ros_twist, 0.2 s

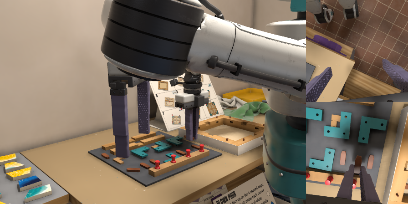R 360 -369 69, 0 1 -100, -58 -82 -1, 15. L 405 151 241, 0 0 -100, 0 100 0, 128. Base. Camera 206 727 458, 26 -94 -23, -97 -26 -2

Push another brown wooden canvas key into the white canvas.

right_twist: {linear: {x: -0.037, y: -0.108, z: 0.090}, angular: {x: -0.06, y: -0.06, z: 0.01}}
right_gripper: {position: 0.000}
left_twist: {linear: {x: 0.000, y: 0.000, z: 0.000}, angular: {x: 0.00, y: 0.00, z: 0.00}}
left_gripper: {position: 0.128}
cmd_vel: {linear: {x: 0.000, y: 0.000}, angular: {z: 0.00}}
